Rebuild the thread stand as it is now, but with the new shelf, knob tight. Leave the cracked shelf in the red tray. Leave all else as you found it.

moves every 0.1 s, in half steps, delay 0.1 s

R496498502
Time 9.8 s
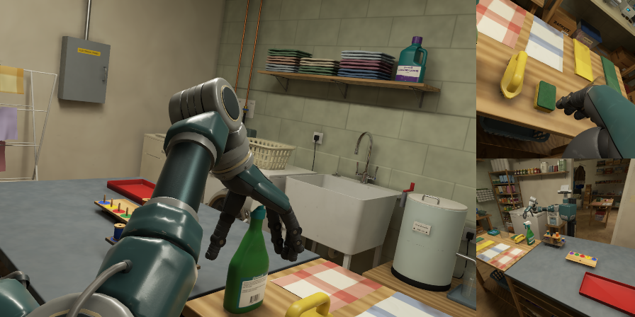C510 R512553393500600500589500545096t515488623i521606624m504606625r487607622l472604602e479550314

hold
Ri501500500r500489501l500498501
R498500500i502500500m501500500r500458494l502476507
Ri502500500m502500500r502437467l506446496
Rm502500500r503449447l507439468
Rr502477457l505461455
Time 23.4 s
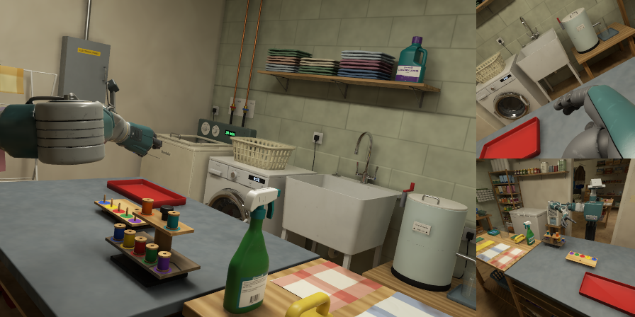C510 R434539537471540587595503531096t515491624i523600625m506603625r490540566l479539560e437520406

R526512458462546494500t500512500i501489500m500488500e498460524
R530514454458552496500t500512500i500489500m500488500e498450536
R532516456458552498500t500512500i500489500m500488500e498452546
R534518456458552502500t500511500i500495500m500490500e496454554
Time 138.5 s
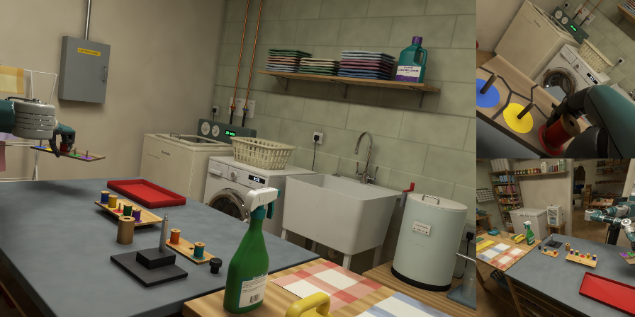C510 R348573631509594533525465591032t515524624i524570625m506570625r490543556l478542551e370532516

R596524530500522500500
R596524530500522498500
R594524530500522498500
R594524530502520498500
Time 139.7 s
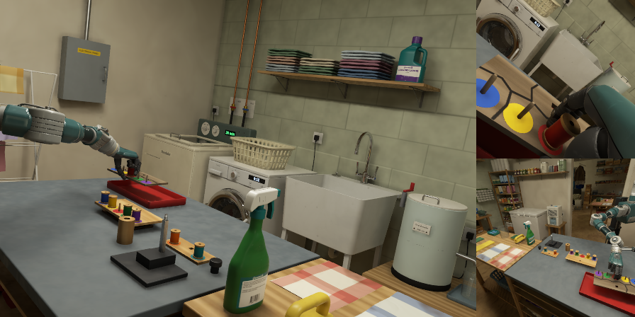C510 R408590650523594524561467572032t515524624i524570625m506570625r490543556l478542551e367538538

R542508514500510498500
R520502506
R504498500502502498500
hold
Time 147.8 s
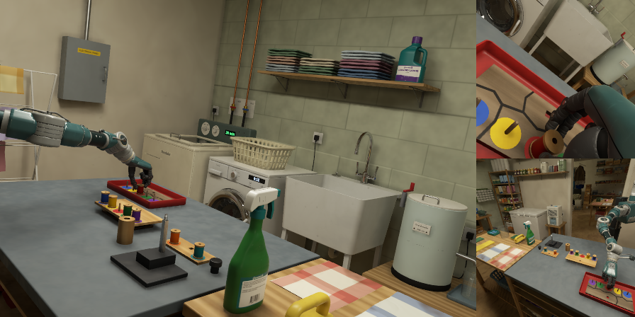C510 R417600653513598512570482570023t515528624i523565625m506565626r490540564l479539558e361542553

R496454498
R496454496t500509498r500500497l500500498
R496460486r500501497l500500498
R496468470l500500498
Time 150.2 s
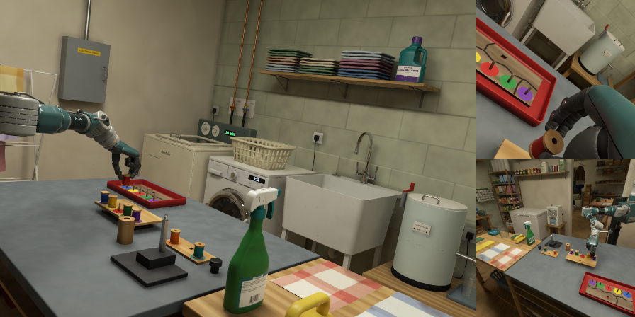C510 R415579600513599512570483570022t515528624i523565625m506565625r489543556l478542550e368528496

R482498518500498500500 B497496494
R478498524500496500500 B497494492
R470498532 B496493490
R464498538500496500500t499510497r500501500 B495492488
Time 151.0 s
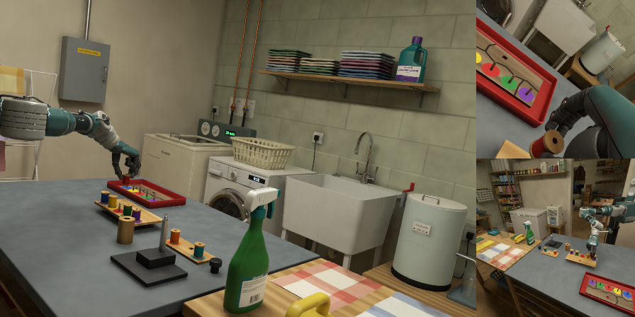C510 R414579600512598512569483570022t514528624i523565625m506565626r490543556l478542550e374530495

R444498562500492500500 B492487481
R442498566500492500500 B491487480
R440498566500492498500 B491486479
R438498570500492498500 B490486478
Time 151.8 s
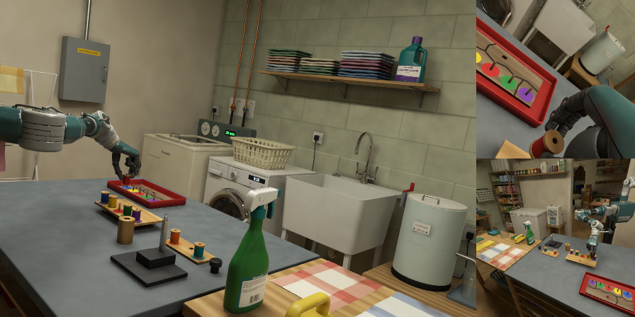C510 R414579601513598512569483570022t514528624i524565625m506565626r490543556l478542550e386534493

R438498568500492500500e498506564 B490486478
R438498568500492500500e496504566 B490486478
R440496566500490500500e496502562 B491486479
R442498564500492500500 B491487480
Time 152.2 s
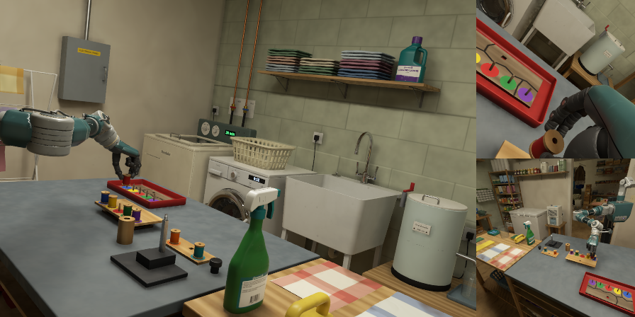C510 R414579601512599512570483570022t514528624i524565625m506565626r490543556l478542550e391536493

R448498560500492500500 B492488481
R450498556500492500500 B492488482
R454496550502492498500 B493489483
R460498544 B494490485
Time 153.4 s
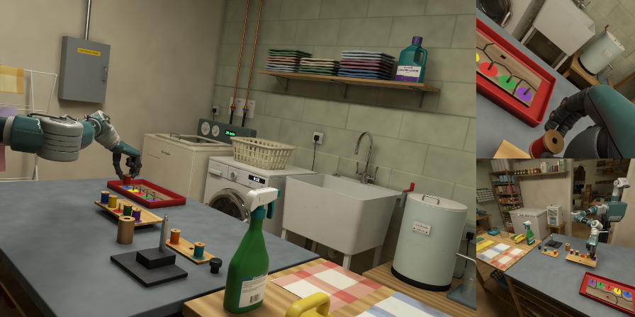C510 R415579600512599512570483570022t514528624i524565625m506565626r490543556l478542550e397538493

R488498502500498500500 B501498498
R486498508 B501497497
R482498512500498500500 B500495495
R474498516 B500494494
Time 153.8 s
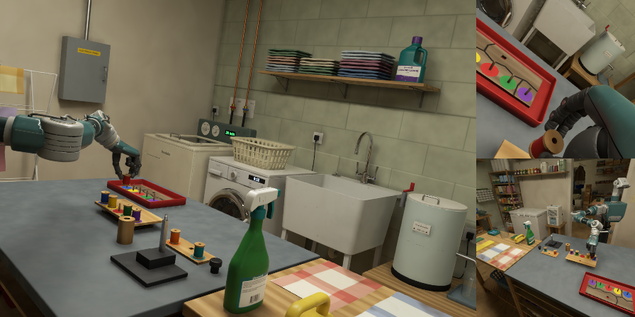C510 R414579600512599512570483570022t516528624i524565625m506565625r490543556l478542550e398538493

R470498516500496500500 B500493493
R468500520 B500492492
R462500526500496498500 B500490490
R458498528500496498500 B500489489
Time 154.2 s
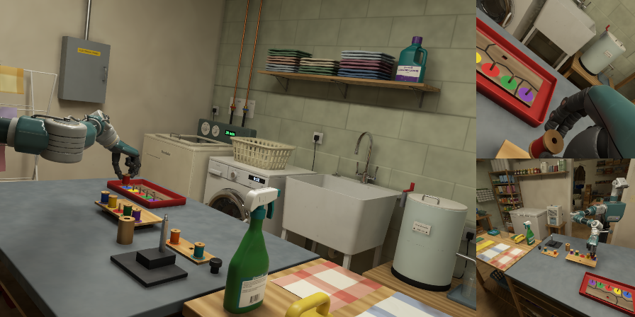C510 R414579600512599512570483570022t516528624i524565625m506565625r490543556l478542550e399539493

R456498528500494500500e490500532 B501489488
R452498532502494500500e490498530 B501488488
R446498536502494500500e488498536 B501487486
R444500538500494500500e486502540 B500486486
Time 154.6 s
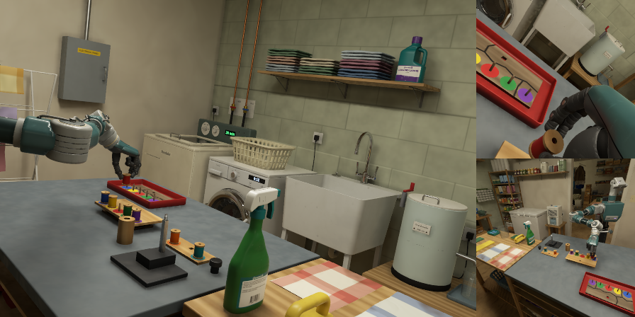C510 R414579601513598512569482570022t516528624i524565625m506565625r490543556l478542550e403539494

R442498538500494500500e484502544 B500485485
R438498540500494500500 B500484484
R436498542500494500500 B501483483
R434498544500492500500 B501483482
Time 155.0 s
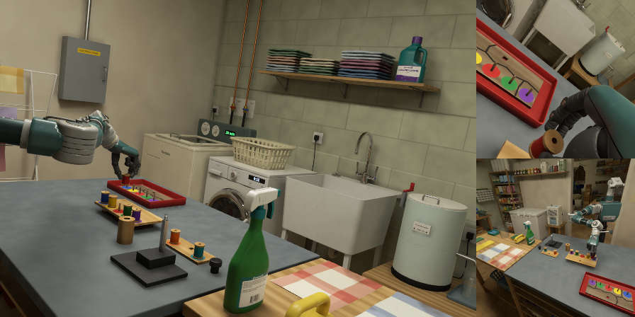C510 R414579600512598512569483570022t516528624i524565625m506565625r490543556l478542550e406539494

R432498548500492500500 B501483482
R430498548500492500500e476498552 B500483482
R428498548500492500500 B500482482
R428496548502492500500 B500482481
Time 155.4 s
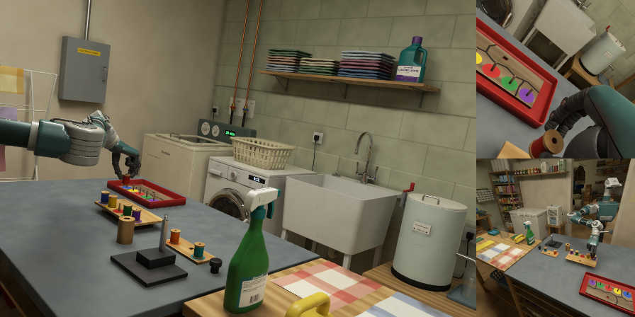C510 R414579601512599512569483570022t516528624i524565625m506565625r490543556l478542550e409539495

R430496548502492500500 B501481481
R430500548500492500500t500509498i499495499 B501481481
R428500548500492498500e468496552 B501481481
R430498548500492498500 B500482481
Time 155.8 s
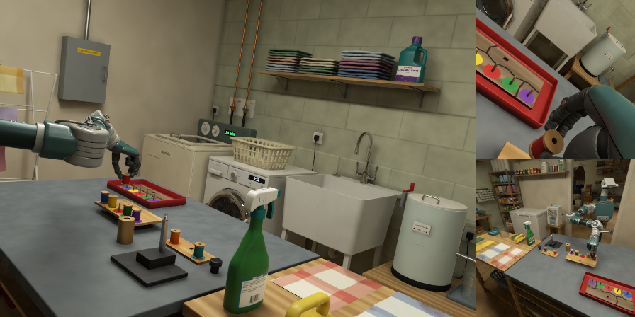C510 R414579601512599512569483570022t515528624i524565625m506565625r490543556l478542550e412540496

R428496548500492500500 B500483481
R430498546500494500500 B500483482
R432500544500494500500 B501483482
R436500544502492500500 B501483483
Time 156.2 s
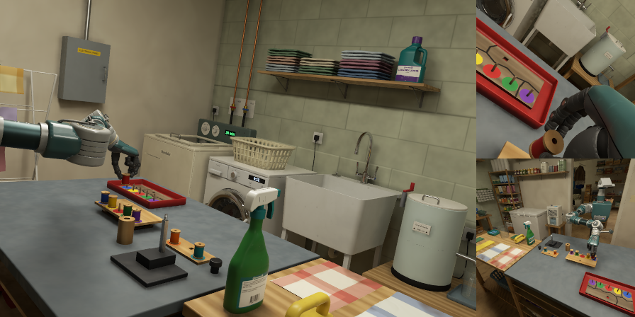C510 R413579601513598512569483570022t515527624i524564625m506565625r490543556l478542550e413539496

R438500542500492500500e464494546 B501483483
R438498542500494500500 B500484484
R440496540500494498500 B500485485
R444498536502494500500 B500486486
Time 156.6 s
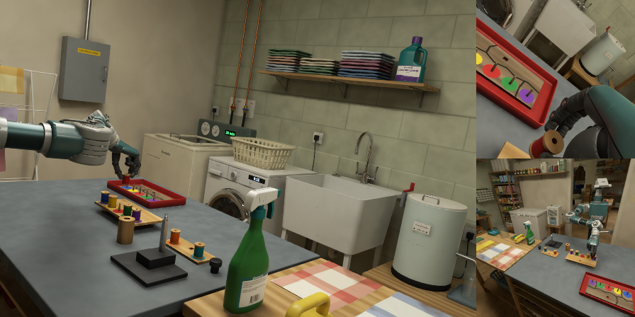C510 R414579601512599512569483570022t515527624i524564625m506565625r490543556l478542550e413539496

R448498534502494500500 B501487487
R454498532500496500500 B501488487
R456500530500496500500 B501489488
R458500528500496500500 B500490489
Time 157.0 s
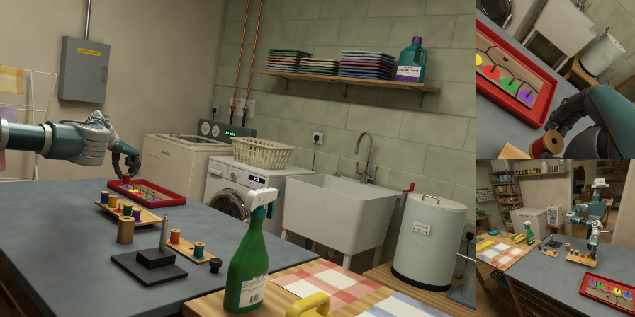C510 R414579601512599512569483570022t515527624i524564625m506565625r490543556l478542550e412539496

R462498522500496500500 B500491491
R468498520500496498500 B500492492
R472498518e478494520 B500493493
R478500514500498500500e482492518 B500494494
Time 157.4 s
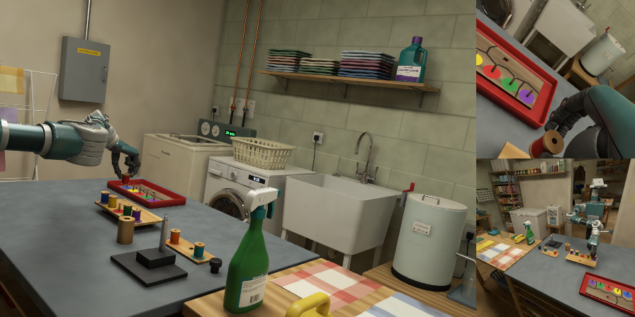C510 R413579601513598512569482570022t515527624i524564625m506565625r490543556l478542550e411539496

R482498510 B500496496
R486498506500498500500 B500497497
R490498504
R494498502
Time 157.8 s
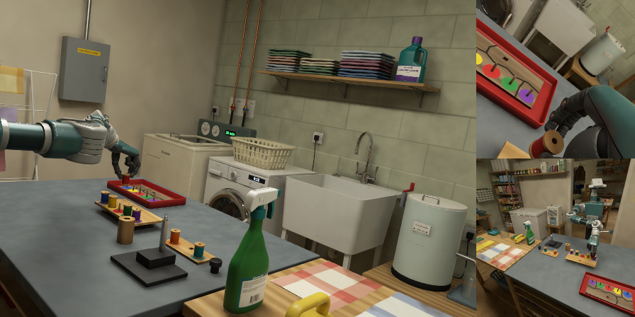C510 R413579601512599512569483570022t515527624i524564625m506565625r490543556l478542550e411538495

hold
hold
hold
R500500476
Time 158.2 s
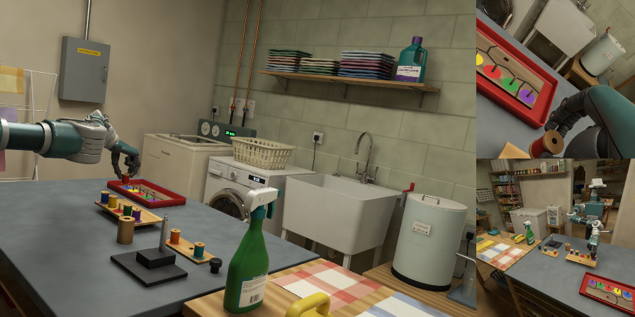C510 R413579601512599512569483570022t515527624i524564625m506565625r490543556l478542550e411538496

R504504450t500509498m500496499
R510506422500502500500
R512508406
R511512400e560508428
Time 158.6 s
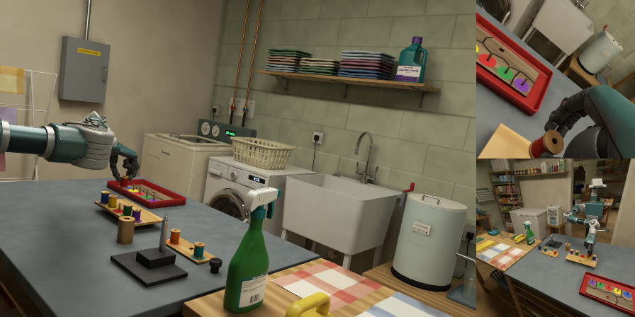C510 R414580593513598512569482570022t515527624i524564625m506565626r490543556l478542550e417539489

R510518406498502500500
R508522430
R502524456
R500518480
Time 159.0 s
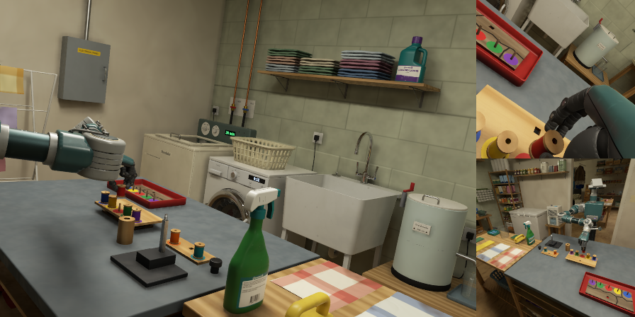C510 R417583574513598512570482569022t515527624i524564625m506565626r490543556l478542550e428542475

hold
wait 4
R498498500
hold
hold
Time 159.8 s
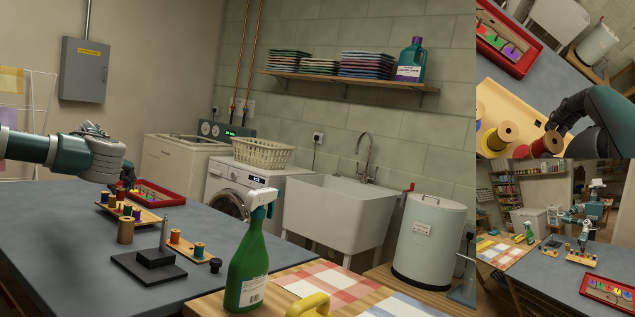C510 R417585572513599511570483569022t515527624i524564625m506565626r490543556l478542550e429543473

R500502502
R500506502
R500510502
R498510502
R498512502
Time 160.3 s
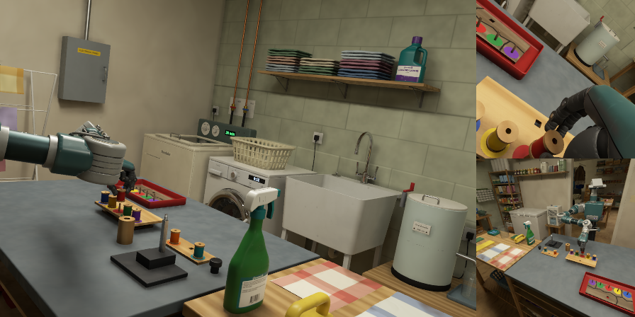C510 R418586573513599511570483569022t515527624i524564625m506565626r490543556l478542550e429543473

R496512500
R498512498
R498512498
R498512500
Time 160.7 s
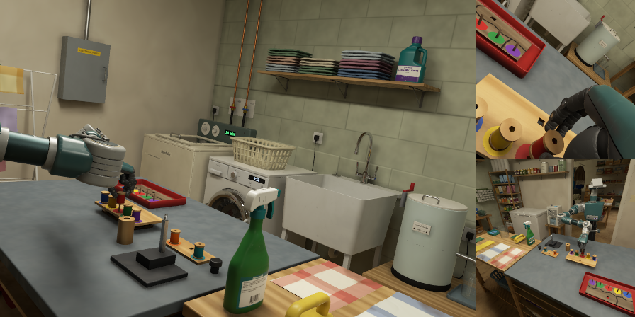C510 R418589573513599511570483569022t514527624i524564625m506565626r490543556l478542550e429545473

R498510500
R496510500
R498510500
R498512500
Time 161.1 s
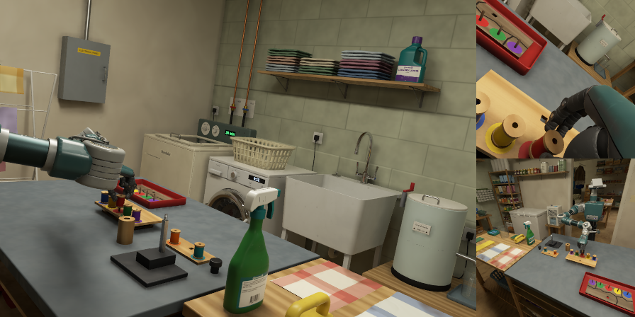C510 R418591573513599511570483569022t514527624i524564625m507565626r490543556l478542550e429546473

R498510500t502509498
R496512500
R496510500
R496508500
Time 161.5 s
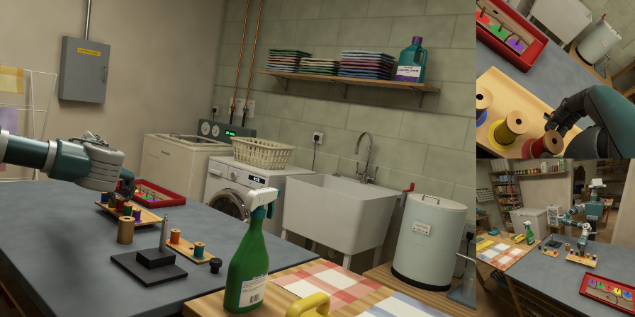C510 R418594573513599511570483569022t515527624i524564625m506565626r490543556l478542550e428548473

R498504500
hold
hold
hold
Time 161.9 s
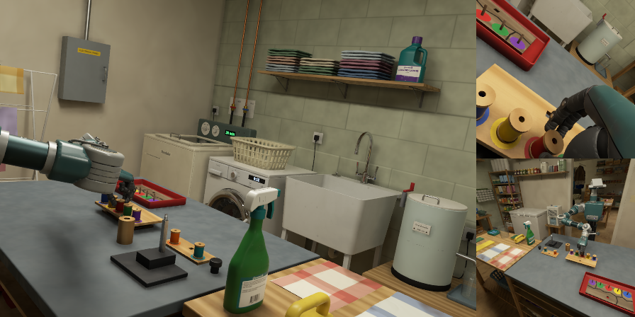C510 R418595573513599511570483569022t515527624i524564625m506565626r490543556l478542550e428548472

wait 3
Rt500505499i500498499m500498499
Rt499500500i500499500m500499500
Rt500499500i500501500m500501500
Rt500498500i500502500m500502500
Rt500498500i500503500m500503500
R496500500t500497500i500503500m500503500
Rt500492500i500508500m500509500r500498504l500499503
Rt500488500i500512500m500513499r500499503
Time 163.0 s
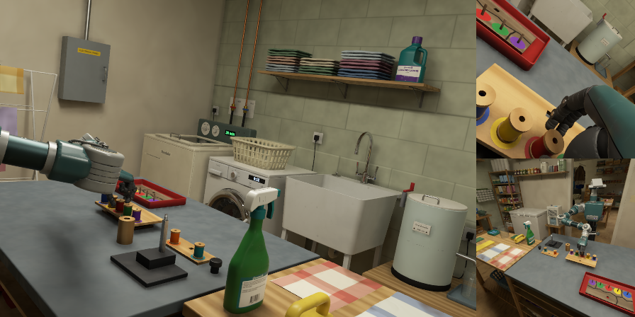C510 R418595573513599511570483569030t515524624i524568625m507569626r490543556l478542550e428548472

Rt500491500r500498507l501498506
Rm500505500r500500504l501499503
Rr500500504
Rr500500502l500500502
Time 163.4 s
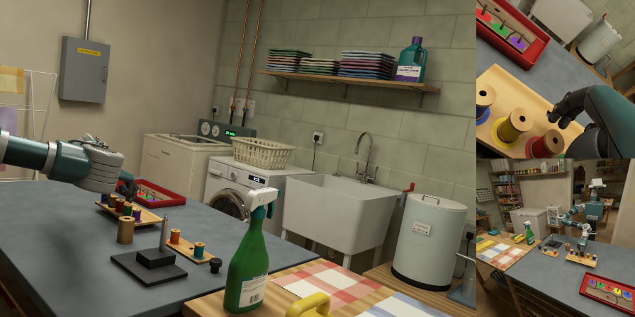C510 R418595573513599511570483569052t515514624i524579625m507580625r490541562l478540556e428548473

R498502498504502498500r500500502
R496504496508502494500r500500502e502500496
R492508494510500490500l501500502
R490510492514500486500r500499501
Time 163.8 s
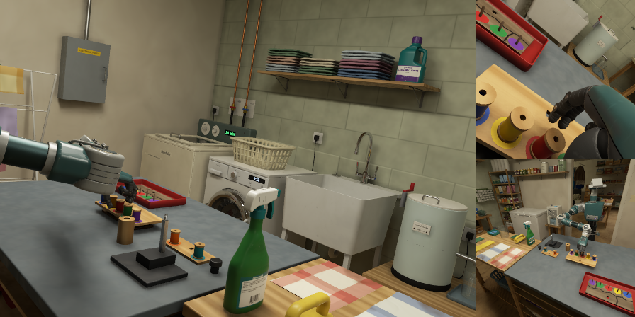C510 R418596572515598515570479568052t515513624i524580625m507580626r490541565l478540558e428549472

R490514492514500486500
R492514494512500488500r500499501
R494508498508500492500
hold
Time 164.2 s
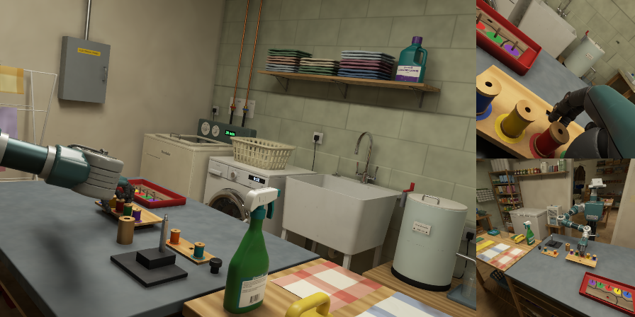C510 R417598571524594523568467566052t515513624i524580625m507580626r490540566l479540559e429551470

hold
hold
R498510498
R498520496
R498524496500498500500
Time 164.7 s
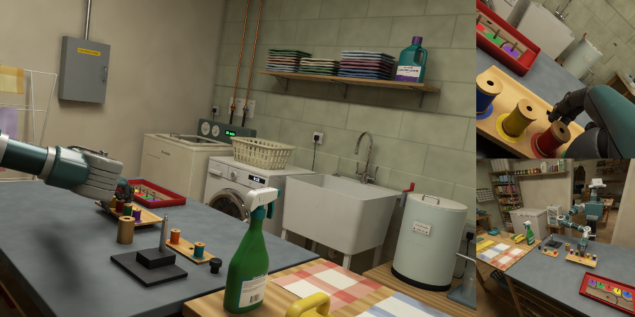C510 R417598571525594524568466565052t515513624i524580625m507580626r490540566l479540559e429552470

R498518500
R498510500
hold
hold
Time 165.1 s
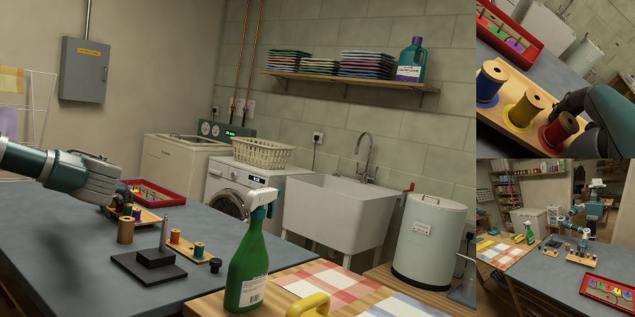C510 R417603571524594524567466566052t515513624i524580625m507580626r490540566l479540559e428555469

hold
Rt500506500i500494500m500494500
Rt500511500i500489500m500488500
Rt500512500i500488500m500487500
R496498500t500511500m500492499
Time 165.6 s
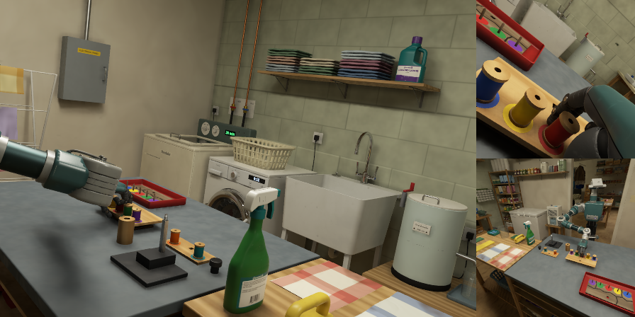C510 R417603571524594524567466566042t515518624i524574625m507575626r490540566l479540559e428555469

Rt500498500i499501500m500493499
Rt500503499i499497499m499496498
Rt501511497i499492498m499493497r500500498l500500499
Rt502520495i499489498m499490497r500500497l500500497
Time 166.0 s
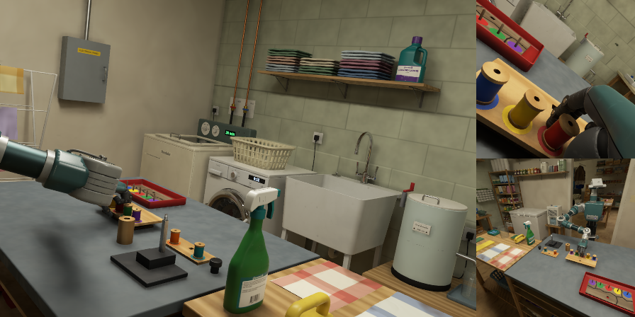C510 R417602571524594524567465566035t515521625i524571626m507571626r490540566l479540559e428555469

Rt502521495i499489498m500489497
Rr500500497l501501497
Ri498489497r500500497
Rl501501498
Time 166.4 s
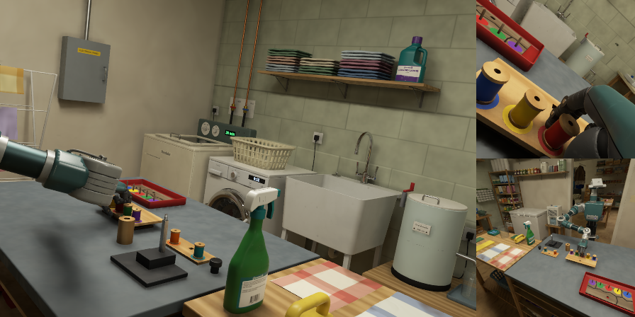C510 R417602571524594524567466566032t515523624i524569626m506570625r490540562l479540556e428555469

Rr500500497l500500498
hold
Rr500501497l500500498
R498500500
R498488500
R498472500r500501498l500501498e504482502
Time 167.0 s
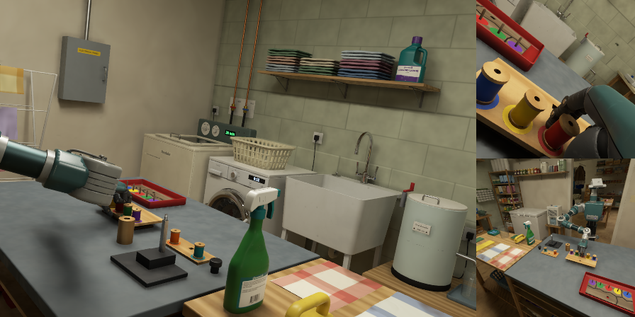C510 R417602571524594524567466566032t515523624i524569625m506570625r490541558l479541553e428555469

R498442498e510468498
R500420492e514458494
R506406482r499502499e516456488
R510404472e520456476
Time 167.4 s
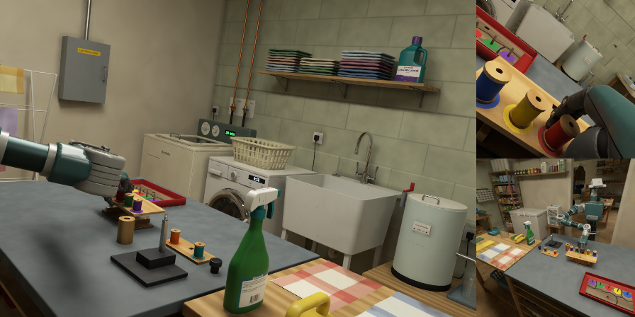C510 R417591570524594524567466566032t515523624i524568625m506569626r490542556l478542551e430549469

R516412458e524458462
R522424444e528462446
R528442430e530470430
R532456420e528474420
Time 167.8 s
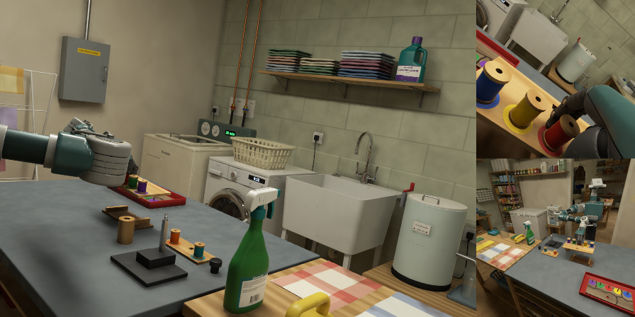C510 R421574561524594524567466566032t515523624i524568625m506569626r489543556l478542551e435541461

R534474414
R536484412
R536492410
R536496410
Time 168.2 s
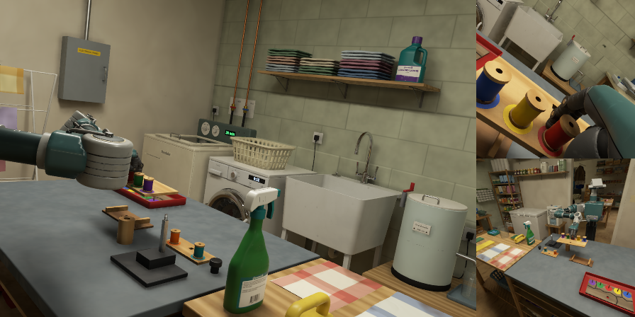C510 R429570543524594525567466566032t515523624i524568625m506569626r489543556l478542551e440537444

R534498410e501496390
R536498410e493492390
R536498410e487486384
R536498410
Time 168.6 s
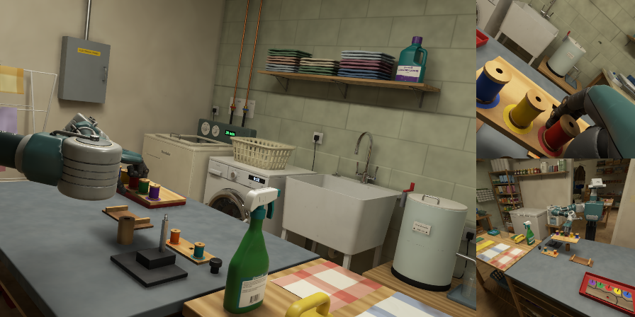C510 R436569527524594524567465566032t515523624i524568625m506569626r489543556l478542551e440537422

R536498410
R536498410
R536498410498500500500
R534498410t501521494
